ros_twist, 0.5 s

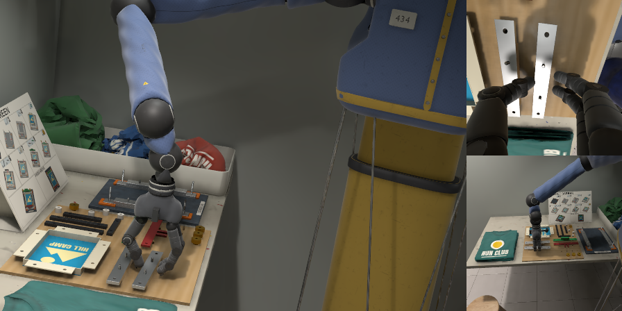R 569 -457 39, 0 0 -100, -31 95 0, 34, tips 0 -29 176, 15 27 178, -15 27 178. Camera 2032 233 803, -90 -33 -28, -38 91 15

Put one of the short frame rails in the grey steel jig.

twist: {linear: {x: -0.002, y: 0.004, z: 0.000}, angular: {x: 0.00, y: 0.00, z: 0.00}}
gripper: {position: 0.044}
thumb: {thumb_x: 0.000, thumb_y: -0.006, thumb_z: 0.000}
index: {index_x: 0.000, index_y: 0.005, index_z: 0.000}
middle: {middle_x: 0.000, middle_y: 0.005, middle_z: 0.000}
